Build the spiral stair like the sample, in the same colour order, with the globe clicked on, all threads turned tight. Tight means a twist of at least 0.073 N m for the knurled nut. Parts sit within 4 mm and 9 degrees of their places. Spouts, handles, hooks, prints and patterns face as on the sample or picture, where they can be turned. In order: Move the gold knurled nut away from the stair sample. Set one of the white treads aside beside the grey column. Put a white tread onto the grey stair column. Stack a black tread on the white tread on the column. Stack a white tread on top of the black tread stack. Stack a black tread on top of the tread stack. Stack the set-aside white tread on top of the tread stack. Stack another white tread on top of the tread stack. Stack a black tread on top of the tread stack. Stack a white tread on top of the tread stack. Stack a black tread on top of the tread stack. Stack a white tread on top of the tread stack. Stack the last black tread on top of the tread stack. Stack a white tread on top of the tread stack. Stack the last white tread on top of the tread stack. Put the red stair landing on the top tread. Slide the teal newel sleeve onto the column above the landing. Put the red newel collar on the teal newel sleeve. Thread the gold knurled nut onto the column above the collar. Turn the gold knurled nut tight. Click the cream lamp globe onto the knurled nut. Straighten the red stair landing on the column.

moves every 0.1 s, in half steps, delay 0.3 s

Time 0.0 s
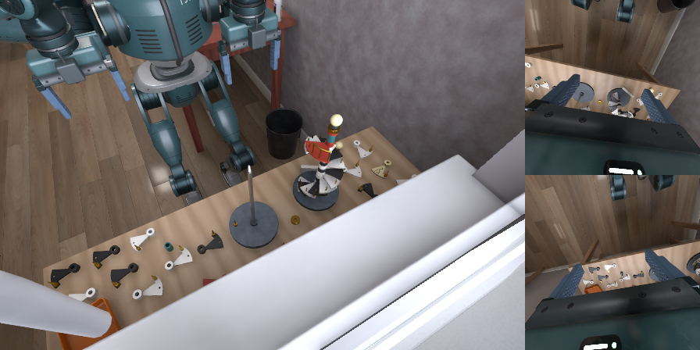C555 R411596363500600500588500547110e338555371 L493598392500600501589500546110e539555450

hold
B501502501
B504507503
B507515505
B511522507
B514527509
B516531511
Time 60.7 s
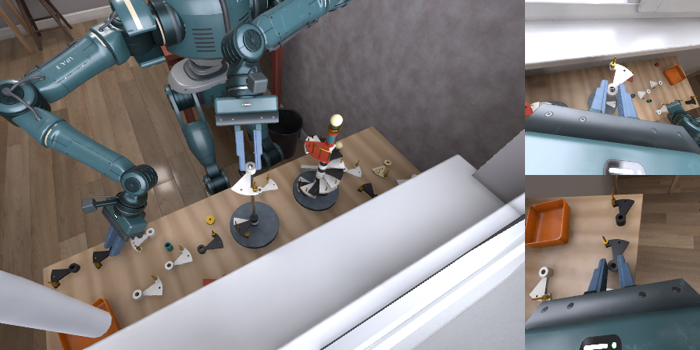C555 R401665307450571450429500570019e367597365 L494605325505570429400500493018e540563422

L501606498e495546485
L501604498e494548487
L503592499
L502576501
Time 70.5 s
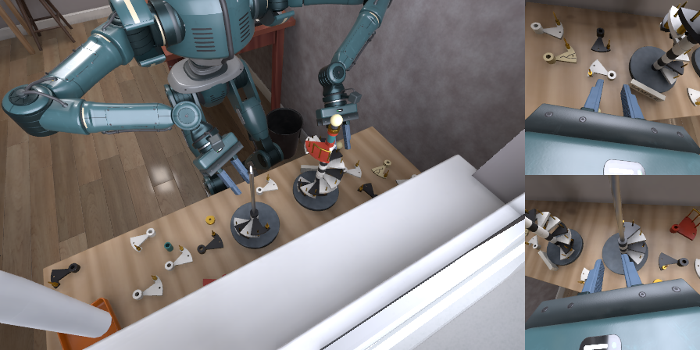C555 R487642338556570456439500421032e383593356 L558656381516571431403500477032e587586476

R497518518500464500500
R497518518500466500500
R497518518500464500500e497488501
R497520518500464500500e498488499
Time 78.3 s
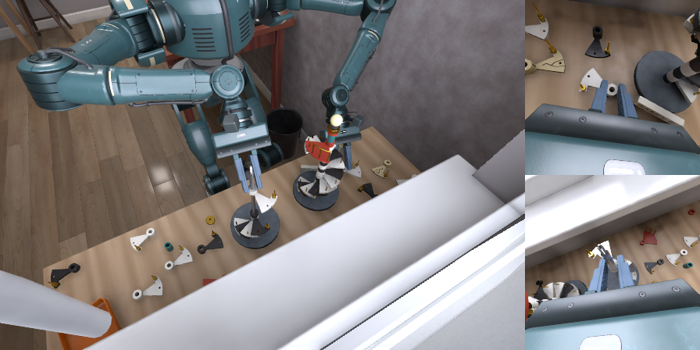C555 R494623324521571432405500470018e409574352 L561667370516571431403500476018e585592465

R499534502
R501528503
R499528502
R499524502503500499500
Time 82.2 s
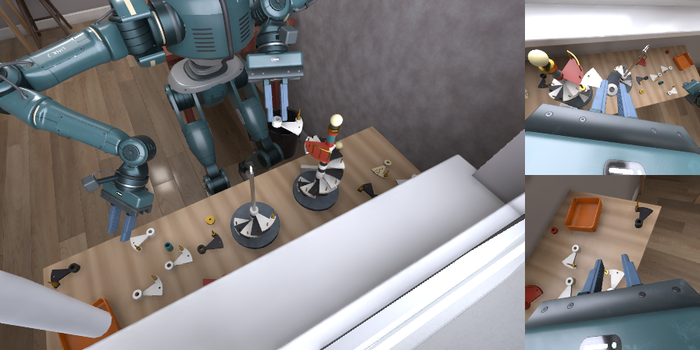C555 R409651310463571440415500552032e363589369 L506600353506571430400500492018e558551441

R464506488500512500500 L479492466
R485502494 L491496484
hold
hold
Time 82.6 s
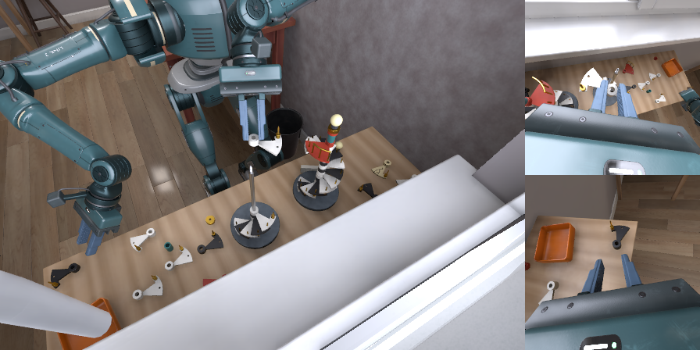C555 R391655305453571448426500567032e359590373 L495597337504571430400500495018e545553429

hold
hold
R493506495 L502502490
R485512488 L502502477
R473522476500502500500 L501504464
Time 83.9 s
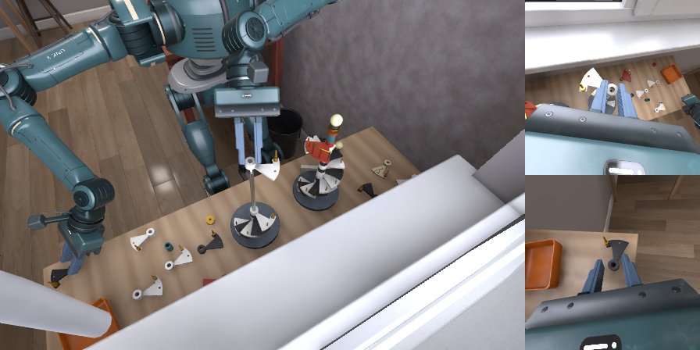C555 R380663296451571450429500570032e360592372 L494599325503571429400500496018e539559423

L500590500e502532488
L500600500e499536487
L500598500
L500588500
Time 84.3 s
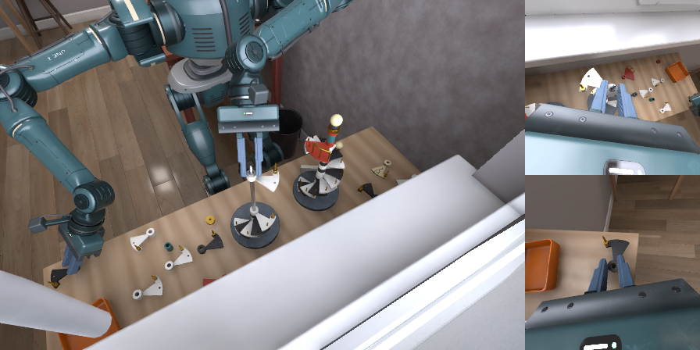C555 R380664296451571450429500570018e360592371 L494613325503571429400500496018e540565421

L500572500
L500550500
L501532498
L501526498
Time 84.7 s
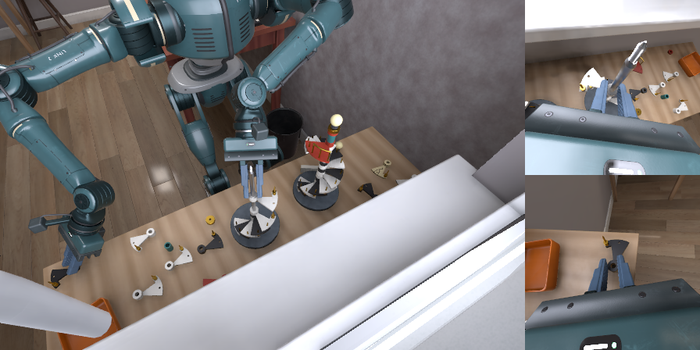C555 R380664296450571450429500570018e360592371 L494631325503571429400500496018e540572419

L500530500
L500526500
L500518500
L500510500
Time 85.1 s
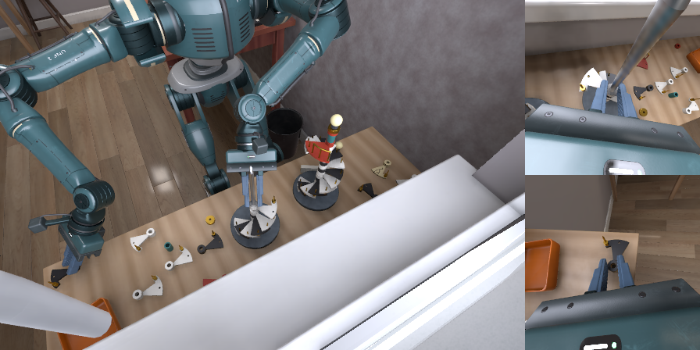C555 R380664296451571449429500570018e360592371 L494640325503571429400500496018e540577418

hold
hold
hold
hold
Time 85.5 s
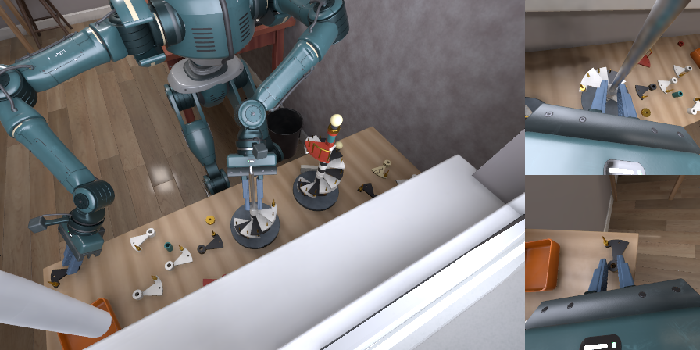C555 R380664296451571450429500570018e360592371 L494643325503570429400500496018e539579417

R503502499
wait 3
L500504500
L502500501502500501514
hold
L500500500
hold
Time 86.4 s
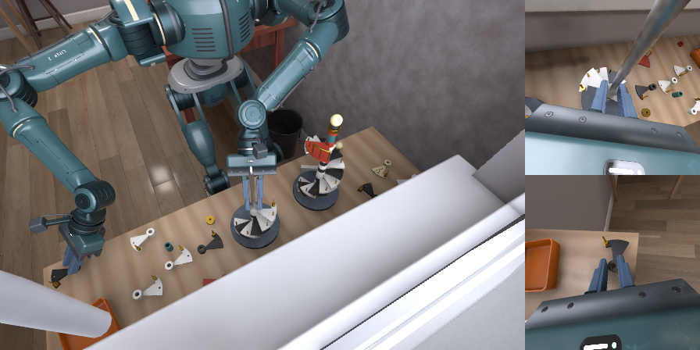C555 R380664296450571449429500570018e360592371 L494643325503570429400500496018e539579417

hold
hold
R500488500500500500500 L500490511
R501468498 L500476522
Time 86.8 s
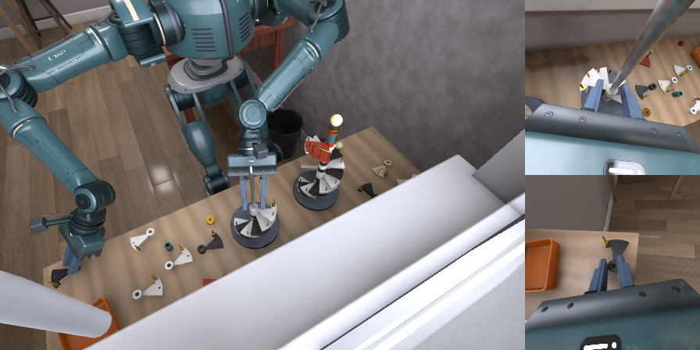C555 R380664296450571450429500570018e360592371 L494643325503571429400500496032e540579417

R511440500500496500500 L500458539e519458516
R530424501500490500500 L501448554500498500500
R561436504500478500500 L519460572500492500500
R590458505500466500500 L539480582500484500500
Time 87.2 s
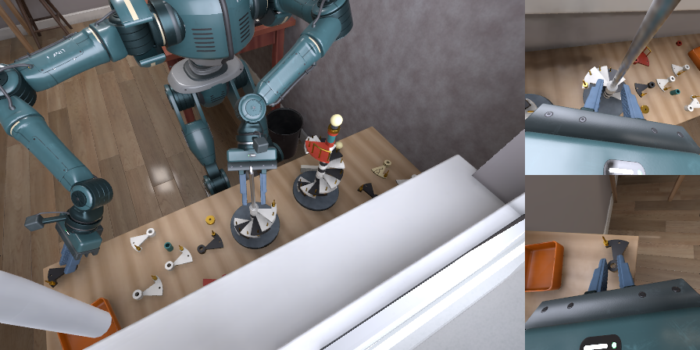C555 R380660296451571449428500570018e359591372 L494640328503571429400500496032e541577418

R603472506499462502500e515488484 L557500586500480500500
R606474505498460499500 L567512588500476500500
R606474505498460499500 L572518590500476500500e550492543
R607476507500460500500e526488478 L573522588500476500500e550496547
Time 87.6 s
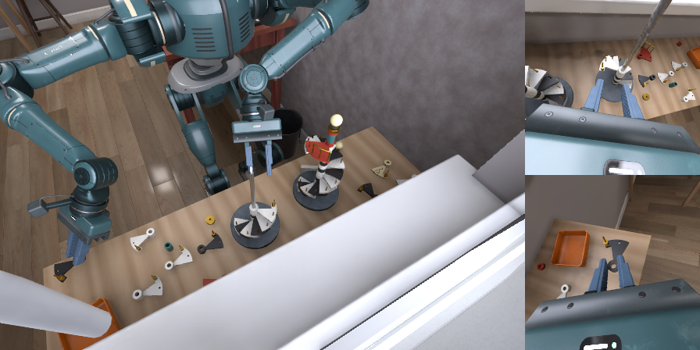C555 R395648297461571441417500555018e358590373 L499633344508570429401500488032e549568425

R605474506500462500500 L578524580500482500500e554500553
R605472506500462500500 L588526571503488499500e562506563
R606476509500460500500 L595532559503498499500e567514575
R604474508501460498500 L597534544500504500500e566520584
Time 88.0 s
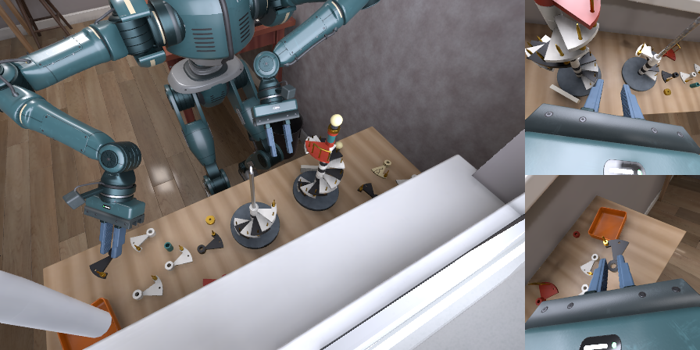C555 R417643298479570432404500529018e363588369 L514636363520570431404500472032e561566434

R599470511501460498500 L601536528500508500500e557524584
R591466514500460500500 L603536512501508498500e552536582
R581462519500460500500 L602536486e538542562
R572456524500460500500 L601534466500498500500e524546537
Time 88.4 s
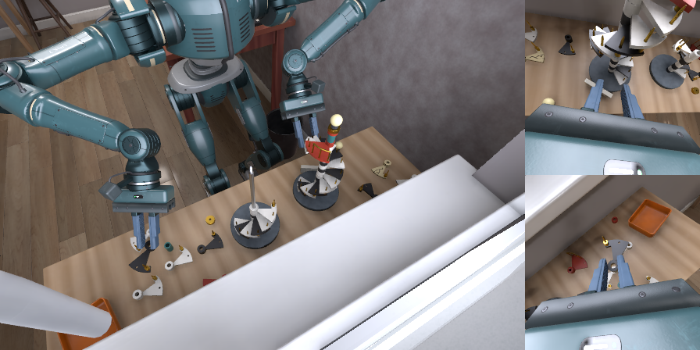C555 R440637299500571429400500500018e370584364 L534643374520570432404500471032e574568450

R562452528500462500500 L594530451502494501500e510540508
R554446532499462497500 L591528443502492501500e500526489
R546442537499460497500 L583524440500492500500e491514473
R538438540500460500500 L573522445498494499500
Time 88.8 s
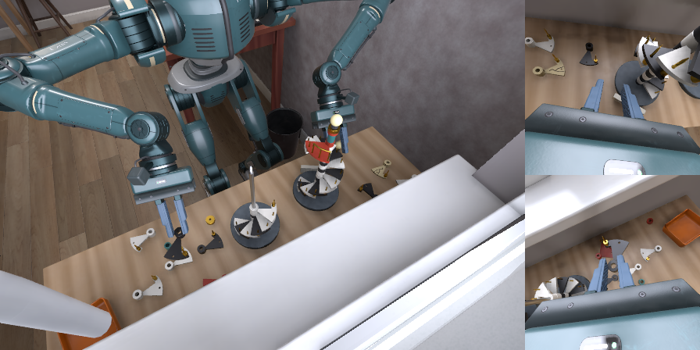C555 R457628304520571432404500471018e374581361 L556650371519571432404500473032e583577463

R530434544500462500500 L553516458498494499500
R526434544500462500500 L534510474500496500500
R523440541500460500500 L514502486
R520448536500460500500
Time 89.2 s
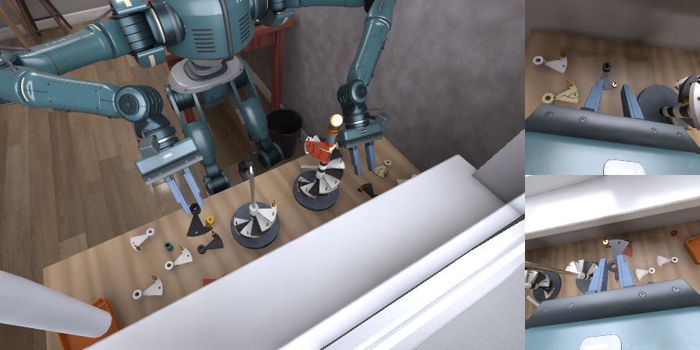C555 R466615312539571441417500445018e373578363 L573656359522571433405500468032e582581459

R521458530500462500500
R520464525500462500500
R519468522500460500500
R518474520500460500500e503492499
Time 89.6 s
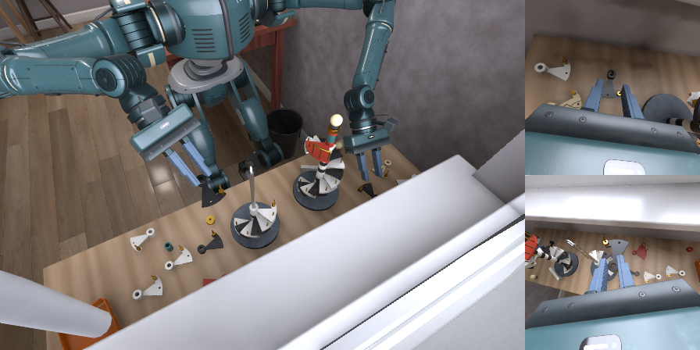C555 R471603320554571455436500423018e370576365 L576656356523571433405500467032e581582457

R518480515500460500500
R517484511498462499500
R515488510498462499500
R516490508500460500500
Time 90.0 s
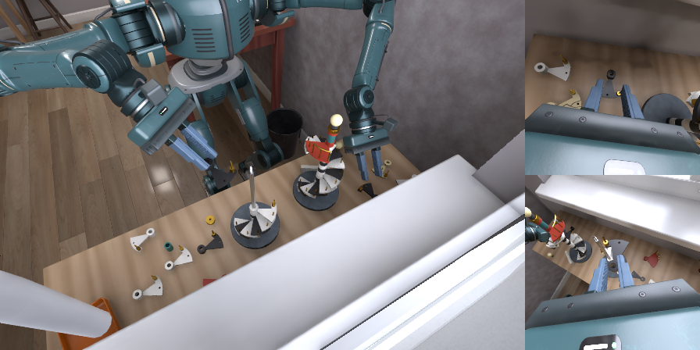C555 R475597325565571473461500408018e371575365 L576656356523571433406500467032e581582457

R517492507500460500500
R516494504500462500500
R514496503498462499500
R514500503498460499500
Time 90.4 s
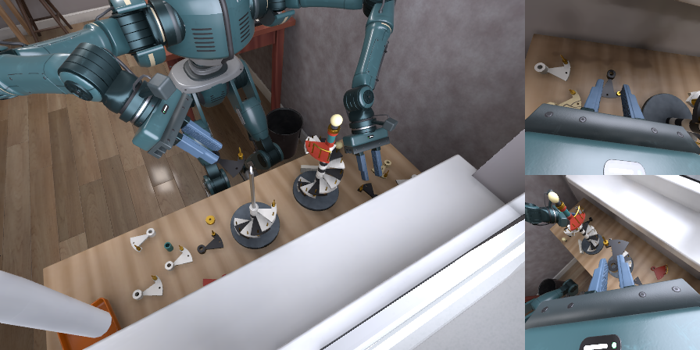C555 R479594327570571493489500401018e374575362 L576656356523571433406500467032e581582457

R514502501500460500500
R515502499500462500500
R515502499500462500500
R514500501498462499500e551492484
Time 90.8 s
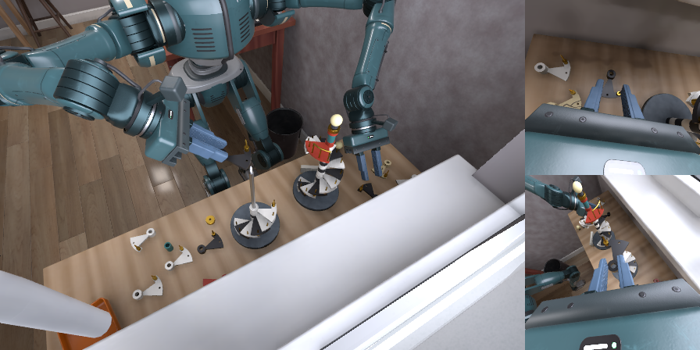C555 R482594328570570513518500402018e381576359 L576656356523571433406500467032e581582457

R513502501497466501500
R509500499497474501500
R504502500500486500500
hold
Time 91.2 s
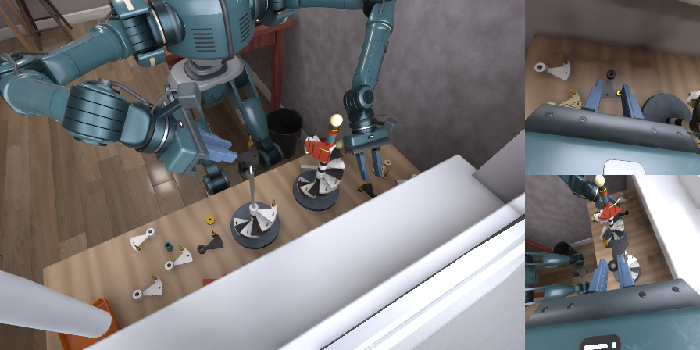C555 R485594328563570532545500411018e391576355 L576656356523571433406500467032e581582457

hold
hold
hold
R511500498
R526502495
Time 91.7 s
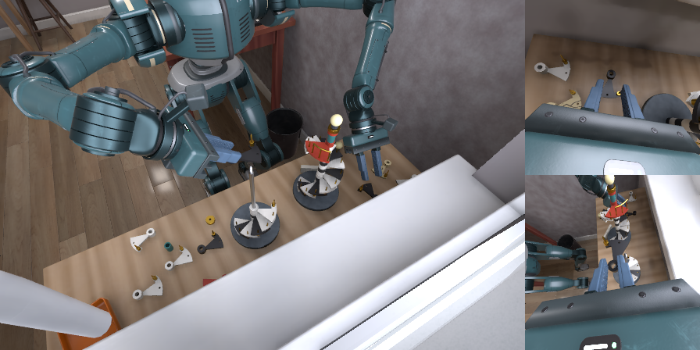C555 R486594328560571538553500415018e397575353 L576656356523571433406500467032e581582457

R538504491
R540506490
R531510493
R516516498
R504528500
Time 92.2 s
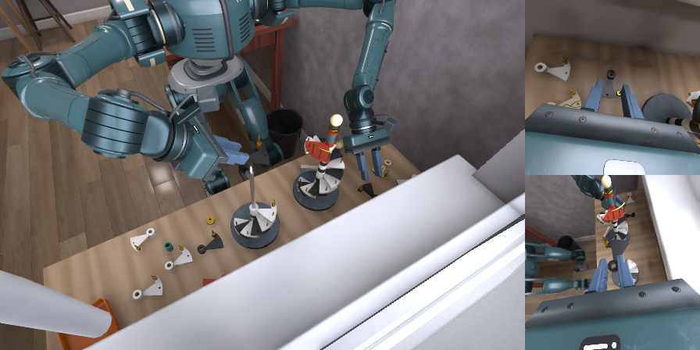C555 R490595327560570538553500415018e401575352 L576656356523571433406500467032e581582457

R501540498
R501556498
R500570500
R500590500
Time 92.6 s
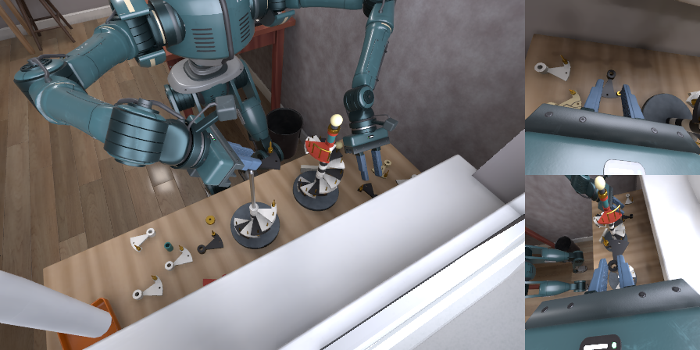C555 R495598326560571538553500415018e405576352 L576656356523571433406500467032e581582457

R500600500
R500598500e497534497
R500582500
R500560500
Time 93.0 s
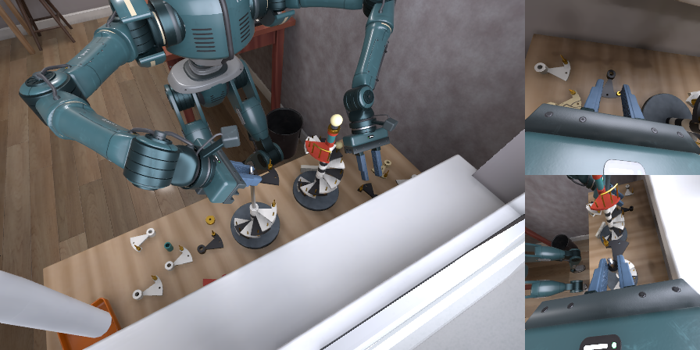C555 R495613326560571538553500415018e403583351 L576656356523571433406500467032e581582457

R500540500
R500530500
R500530500
R500528500
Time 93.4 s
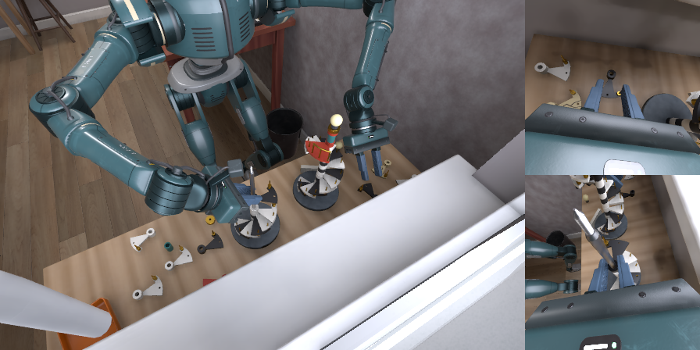C555 R495631326560571538553500415018e402590351 L576656356523571433406500467032e581582457

R500520500
hold
hold
hold
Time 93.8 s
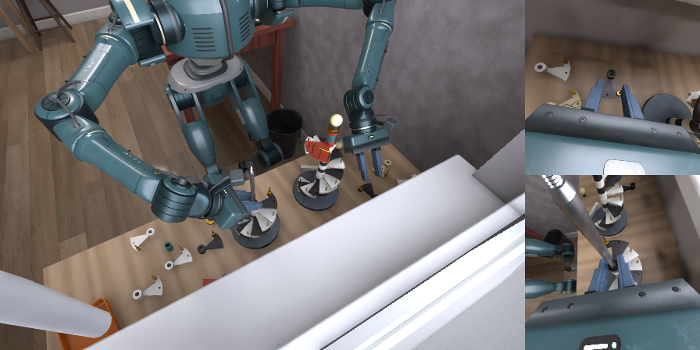C555 R495637326560571538553500415018e402593351 L576656356523571433406500467032e581582457

R500502500
R500500500499500502515
hold
R500500500500500500500
hold
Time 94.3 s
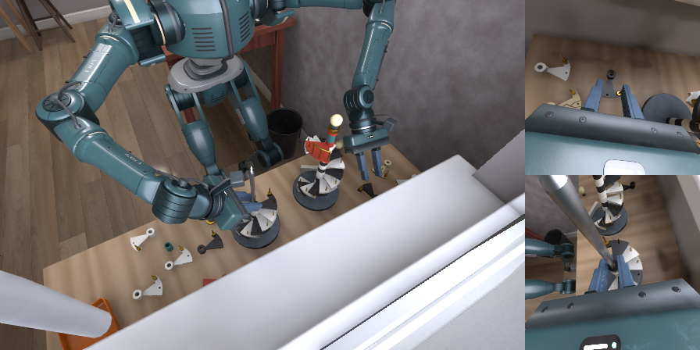C555 R495638326560571538553500415019e402593351 L576656356523571433406500467032e581582457

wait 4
R500498500
hold
hold
hold
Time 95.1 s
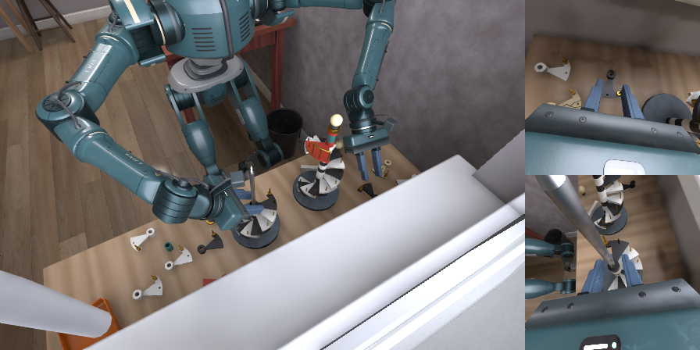C555 R495638326560571537553500415033e402593351 L576656356523571433406500467032e581582457

R491490495
R481476488
R465458480
R456450474500504500500
R452462475500516500500
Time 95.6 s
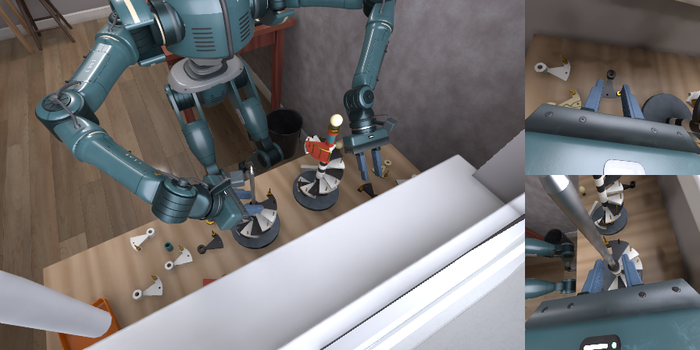C555 R494637326560571538553500415033e402593351 L576656356523571433406500467032e581582457

R454486480500528500500
R459506484500536500500
R466516489502538501500
R469520490503538499500
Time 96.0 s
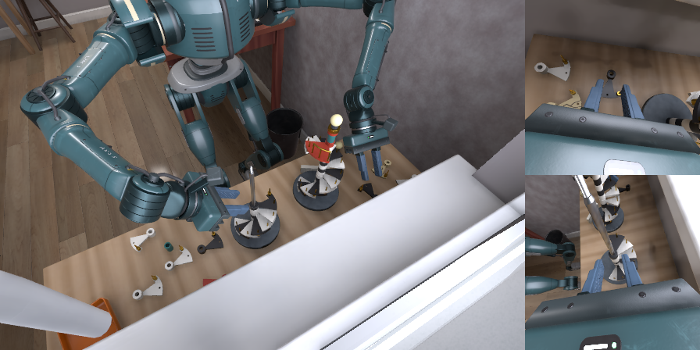C555 R486628321562571534548500413033e396589352 L576656356523571433406500467032e581582457

R471520491501538498500
R469520492500538500500
R469518492500538500500
R469518492500538500500
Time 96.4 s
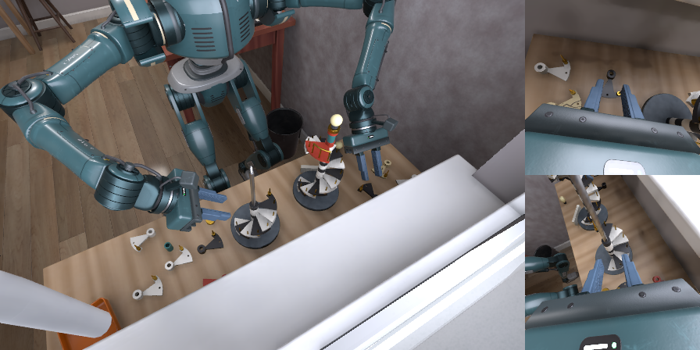C555 R478631318569571516523500403033e382590357 L576656356523571433406500467032e581582457

R469520492500538500500e463490524 Le500502500
R469520492500538500500
R469518490500538500500
R469520492502538501500
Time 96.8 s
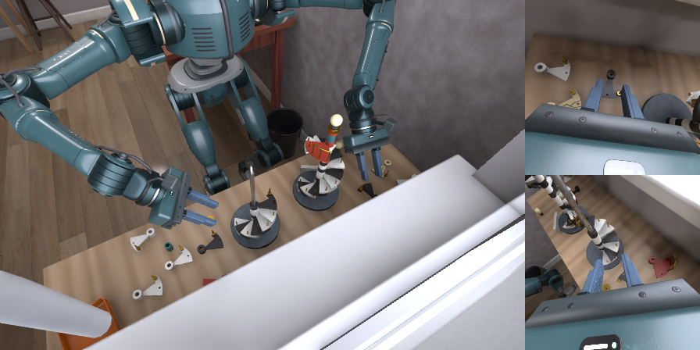C555 R471635316571571496494500400033e372590362 L576656356523571433406500467032e581582457

R469520492503538499500
R469520492501538498500
R467520491500540500500
R467520491502540501500
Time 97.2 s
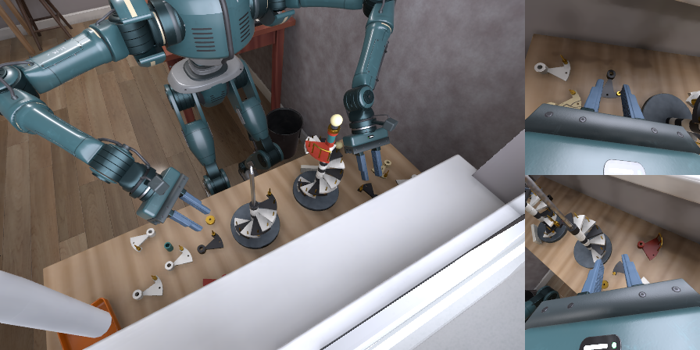C555 R464639314566571476466500406033e365588367 L576656356523571433405500467032e581582457

R467522491502538501500
R467522491502538501500
R468520490500540500500
R467520491500540500500
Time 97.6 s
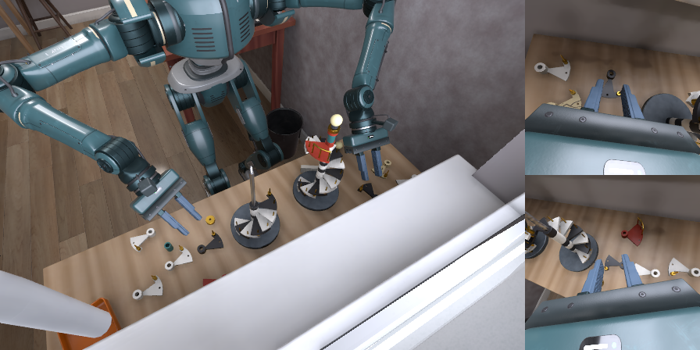C555 R457643313557570458441500419033e361589370 L576656356523571433406500467032e581582457

R467520491502540501500
R467520491502538501500
R469520492500538500500
R467520491500540500500
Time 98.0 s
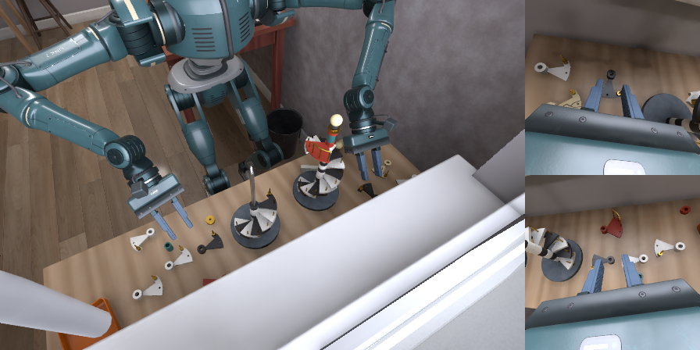C555 R450648311543570444421500439033e360591371 L576656356523571433406500467032e581582457

R467520491500538500500
R472518494502532501500
R481512495500524500500e513498488
R488506498499514502500
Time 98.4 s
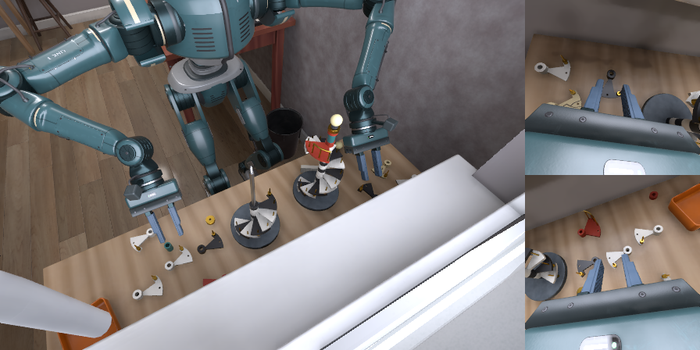C555 R443652309525571434407500464033e362592370 L576656356523571433406500467032e581582457

hold
hold
hold
hold
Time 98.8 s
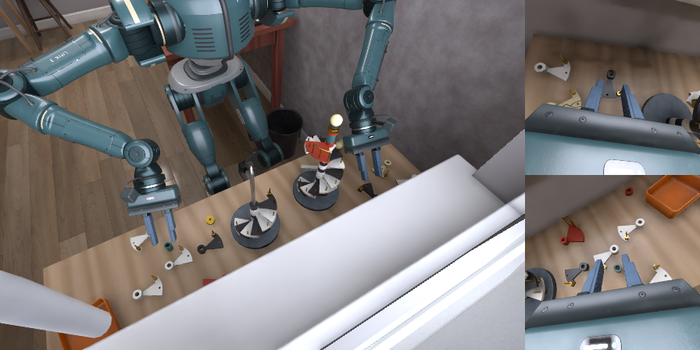C555 R439654308513570430402500482033e364592368 L576656356523571433406500467032e581582457

R502506490
R504514480
R505526465
R505532455500502500500
R507534455
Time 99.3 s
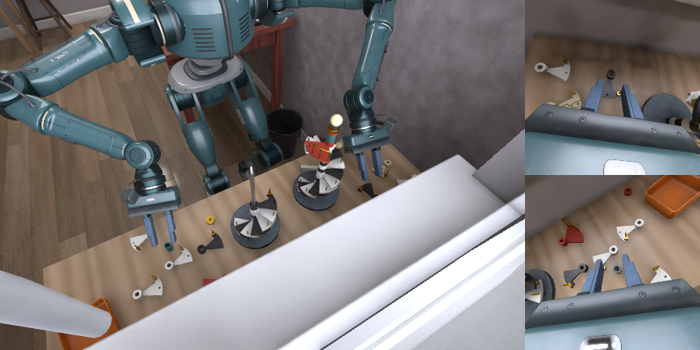C555 R439655306512571430402500482033e364592368 L576656356523571433406500467032e581582457

R507528464
R502524477
R501518487
R501510496
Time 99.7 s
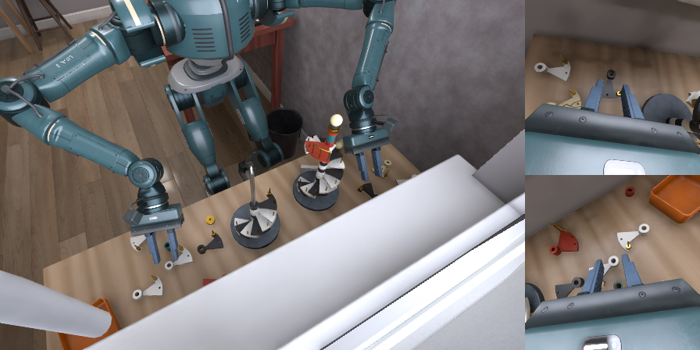C555 R440662298512571430401500483033e369594364 L576656356523571433406500467032e581582457

hold
hold
R500500500500500500467
hold
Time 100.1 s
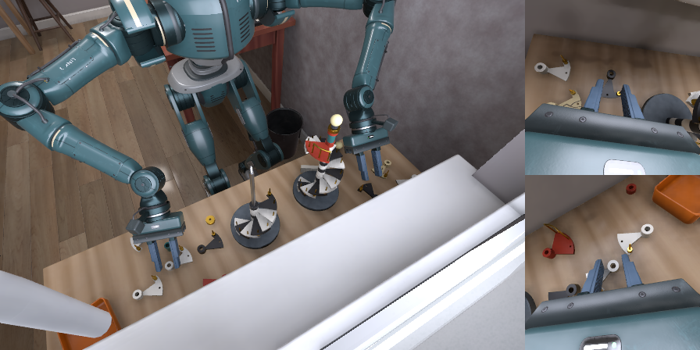C555 R441665295512571430401500483033e372596362 L576656356523571433406500467032e581582457

hold
hold
hold
hold
hold
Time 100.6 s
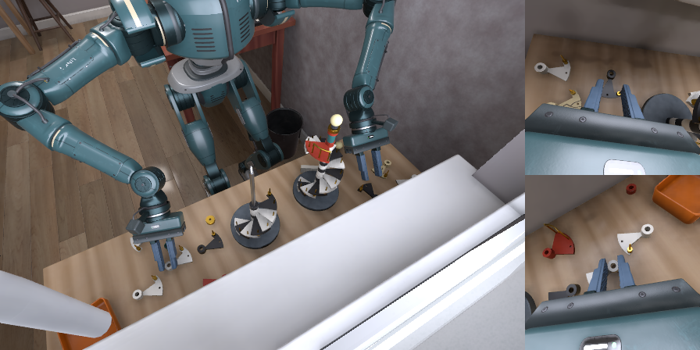C555 R440665295512571430401500483019e372596362 L576656356523571433406500467032e581582457

hold
R500488500
R500472500
R503444503
R510426508
R527420524e496474500
R546426542500498500500e508474490
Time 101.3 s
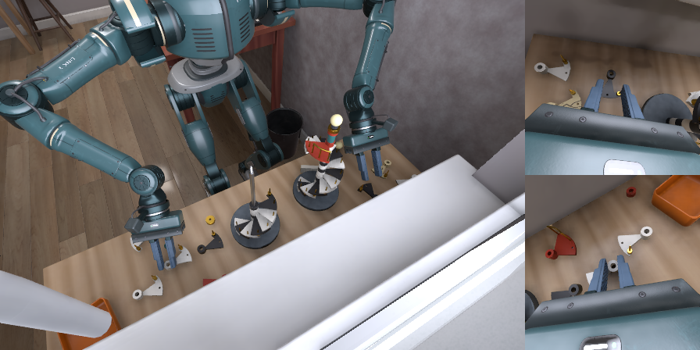C555 R440662295512571430401500483018e371595363 L576656356523571433406500467032e581582457

R557432552500496500500
R561434554500496500500
R563434554500496500500
R563434554500496500500
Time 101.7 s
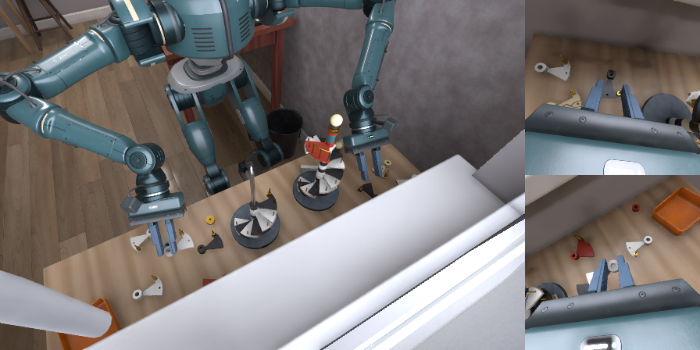C555 R446646300513571430402500482018e370590363 L576656356523571433406500467032e581582457

R561436554500496500500e545468479
R562436556
R562436556499496502500
R563436554
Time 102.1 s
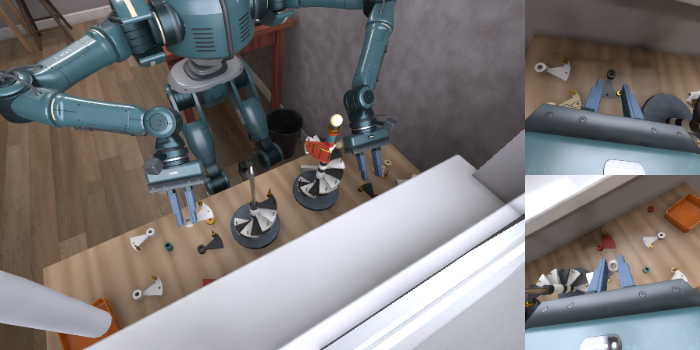C555 R459632312515570431402500479018e377586359 L576656356523571433406500467032e581582457

R561434552500496500500
R563434548502496501500
R569434538500494500500
R573432526500494500500e572454498
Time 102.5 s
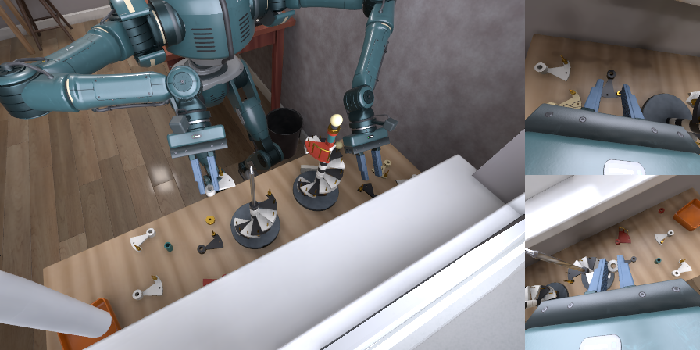C555 R473618324516570431403500477018e389579355 L576656356523571433406500467032e581582457

R571436510500492500500
R565442498500492500500
R548460493499494497500
R530476495499496497500
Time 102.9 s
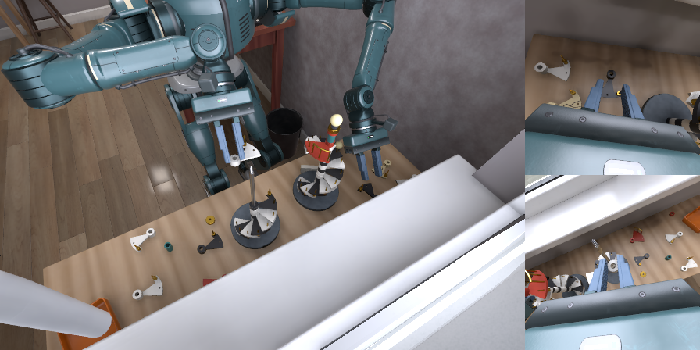C555 R487604333519571432404500473018e404571353 L576656356523571433406500467032e581582457

R512488496
hold
hold
R500500500
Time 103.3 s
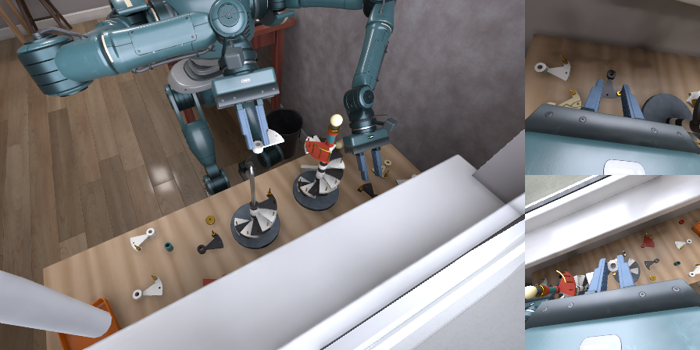C555 R498595332522571433405500469018e413566354 L576656356523571433406500467032e581582457

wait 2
R495502490 L503506493
R490504477 L507512481
R483506466 L512522468
R480506462 L516530459e481518460
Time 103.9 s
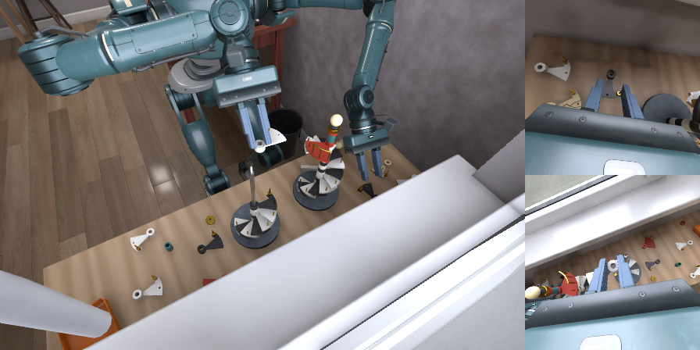C555 R498594332523570433405501469018e413566354 L576656356523571433406500467032e581582457

R486508471 L515532461e479518460
R492514482 L512526468e483516472
R498526493 L510524480e488518480
R501534498 L506518490500500500468e492514486
